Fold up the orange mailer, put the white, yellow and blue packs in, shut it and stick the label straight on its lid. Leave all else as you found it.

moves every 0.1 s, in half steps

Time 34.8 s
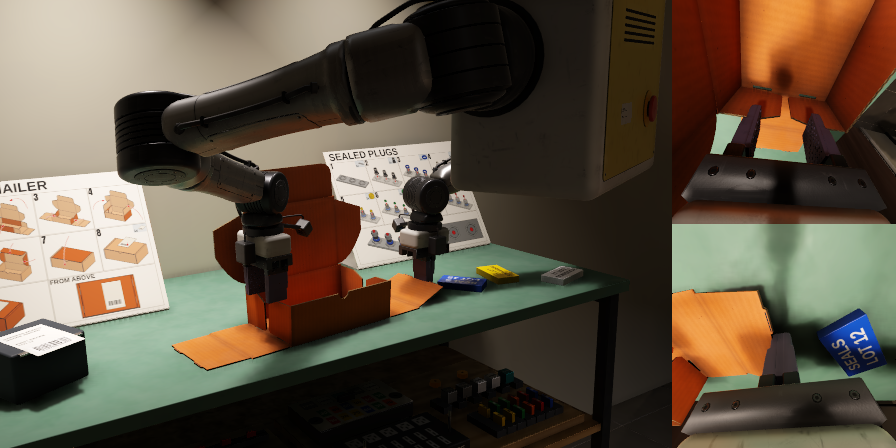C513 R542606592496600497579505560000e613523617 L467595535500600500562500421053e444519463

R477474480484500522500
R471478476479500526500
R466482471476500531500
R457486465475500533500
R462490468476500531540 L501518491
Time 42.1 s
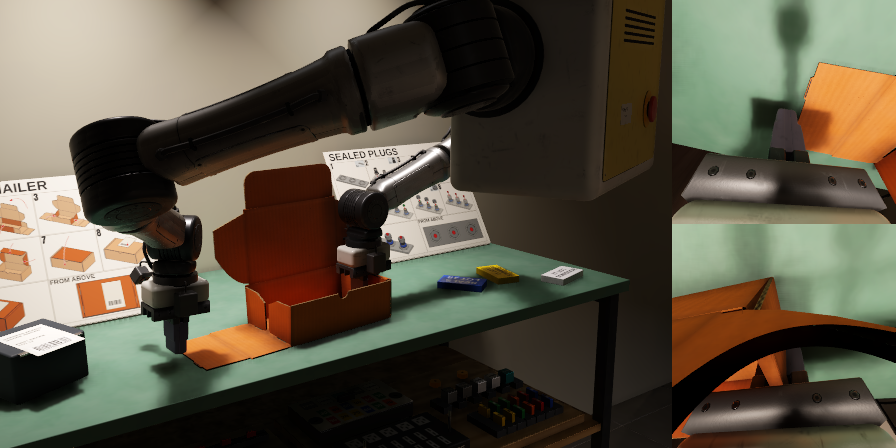C513 R511609569500600500580500560009e575534611 L433608508495600496579507561000e441526437

hold
hold
hold
L506512498
R503508497 L508522499
L509526501
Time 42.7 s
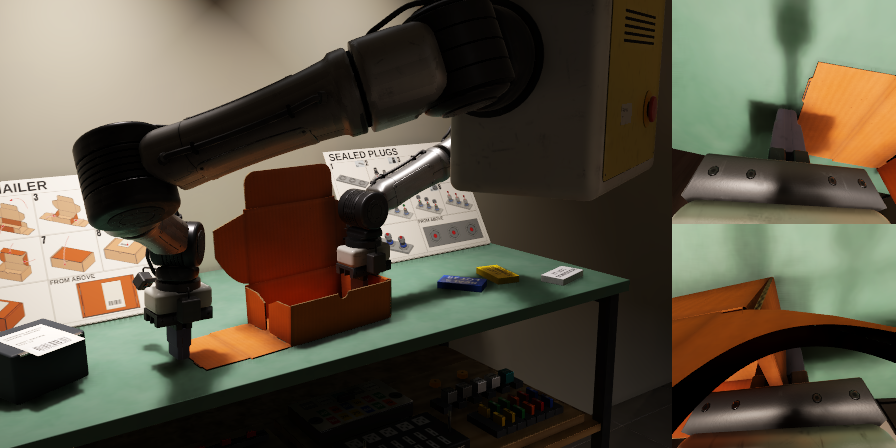C513 R511609569500600500580500560009e575535611 L434611509495600496579507560000e441528437

L508520504
L510512505
L513502508
L513496506
L509486503500500500500e497488503
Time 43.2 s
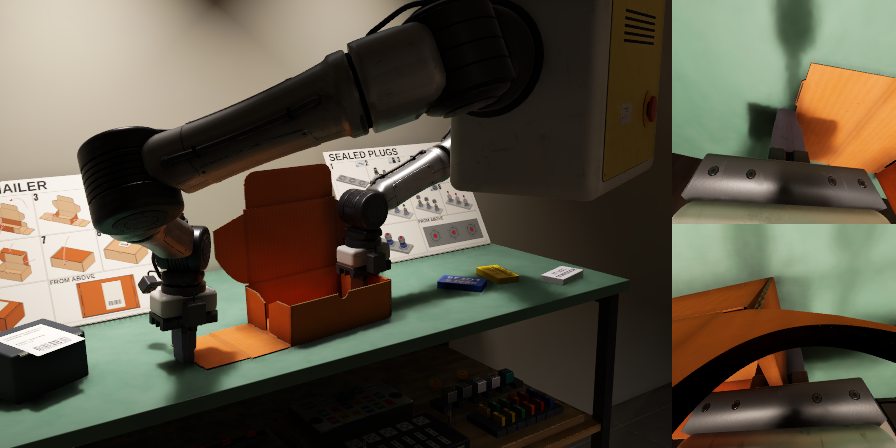C513 R511609569500600500580500560009e575534611 L435612510494600495579507561000e442529439

L510476505e494482502
L511472507
L511470509503500497500
L513470508506500492500
L516470510508500491500
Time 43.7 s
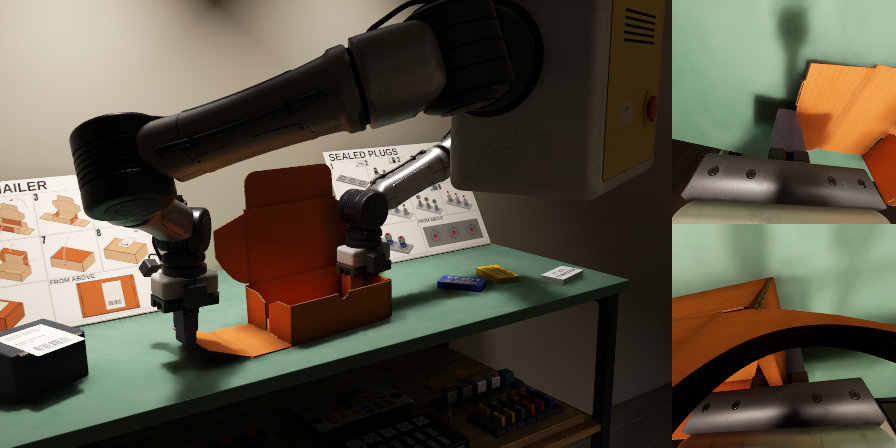C513 R511609569500600500580500560009e575534611 L437605511496600497579505561000e440525438

R503508497498498501500 L516476510508500491500
L504502501
L491532490
L486548488
L491550490
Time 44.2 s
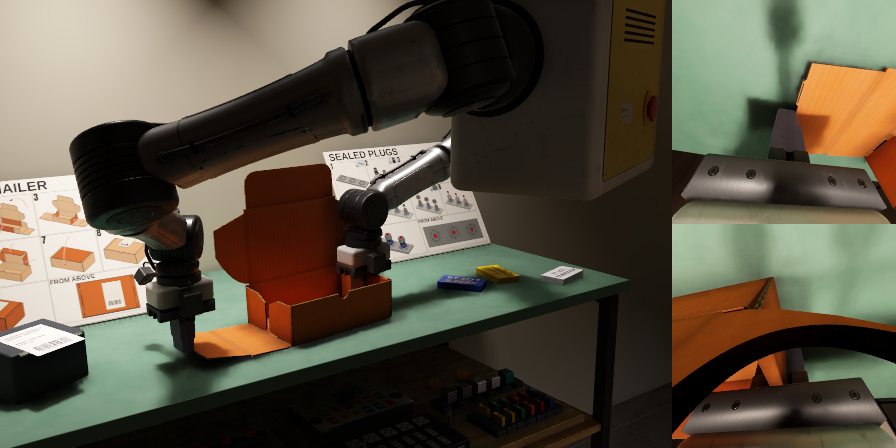C513 R511609569500600500580500560009e575534611 L435609510500600500579500561000e441527436

L499532498
L507512502
L508490506
L510476505501500497500e494484500
L513468508506500492500
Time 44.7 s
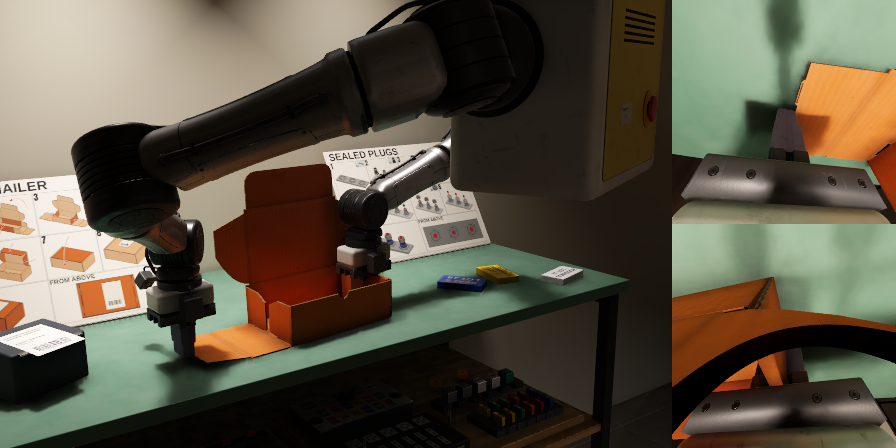C513 R511609569500600500580500560009e575534611 L436610510499600500579501561000e441528437

L516468512510500486500
L522470516515500481500
L528474521518500477500
L535480524521500472500
L543484530524500469500
